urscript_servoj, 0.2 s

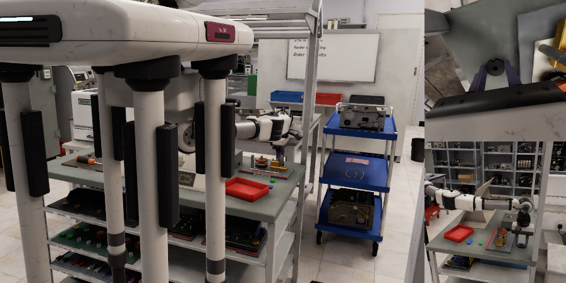R joints 33 84 -86 44 83 -89 103, 921 -127 15, 0 -1 -100, -100 2 0, 39. Torso joints 665. Base. Camera -631 -473 514, 89 39 -25, 41 -91 1
servoj([0.5678, 1.4708, -1.5031, 0.7742, 1.4425, -1.5484, 1.7923])
rq_move(165)
set_torso([0.665])
set_base([0.000, 0.000, 0.0000])

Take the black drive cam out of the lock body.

servoj([0.5673, 1.4684, -1.5033, 0.7736, 1.4411, -1.5466, 1.7920])
rq_move(137)
